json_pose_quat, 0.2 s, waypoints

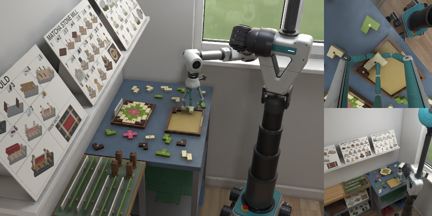R -11 -462 922, 0 -1 -100, 85 53 -1, 27, tips 0 -20 199, 17 10 199, -17 10 199. Base. Camera 1787 285 2198, -74 -39 -55, -46 89 0
{"arm": {"position": [-0.011, -0.462, 0.922], "rotation": [0.002, 0.484, 0.875, -0.005], "gripper": 0.027, "thumb": [0.000, -0.020, 0.199], "index": [0.017, 0.010, 0.199], "middle": [-0.017, 0.010, 0.199]}, "base": [0.000, 0.000, 0.000]}

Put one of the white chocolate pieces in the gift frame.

{"arm": {"position": [-0.012, -0.462, 0.917], "rotation": [0.001, 0.484, 0.875, -0.006], "gripper": 0.012, "thumb": [0.000, -0.018, 0.198], "index": [0.013, 0.009, 0.198], "middle": [-0.013, 0.008, 0.198]}}
